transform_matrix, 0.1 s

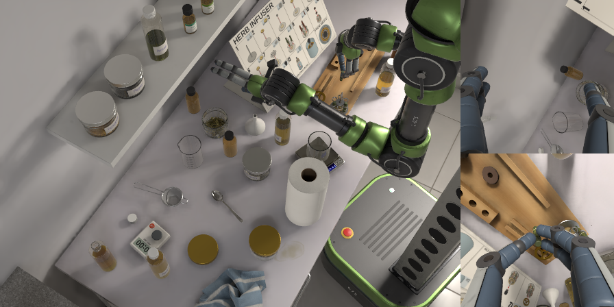R 433 -48 105, -5 6 -100, -93 37 7, 3, tips 0 -11 145, 12 7 146, -12 11 147. L 550 335 305, 92 14 -36, -27 -43 -86, 126, tips 0 75 145, 12 -74 147, -12 -74 147. Base. Camera -200 951 1588, 39 -30 -87, -68 -74 -5
right matrix: -0.376 -0.925 -0.052 0.433 -0.926 0.372 0.063 -0.048 -0.039 0.071 -0.997 0.105; gripper: 0.003; thumb: 0.000 -0.011 0.145; index: 0.012 0.007 0.146; middle: -0.012 0.011 0.147
left matrix: 0.276 -0.266 0.924 0.550 -0.890 -0.434 0.141 0.335 0.364 -0.861 -0.357 0.305; gripper: 0.126; thumb: 0.000 0.075 0.145; index: 0.012 -0.074 0.147; middle: -0.012 -0.074 0.147
base: 0.000 0.000 0.000

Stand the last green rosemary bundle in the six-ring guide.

right matrix: -0.175 -0.982 -0.064 0.421 -0.983 0.171 0.059 -0.032 -0.047 0.073 -0.996 0.107; gripper: 0.000; thumb: 0.000 -0.009 0.144; middle: -0.012 0.008 0.146
left matrix: 0.276 -0.266 0.924 0.550 -0.890 -0.434 0.141 0.335 0.364 -0.861 -0.356 0.305
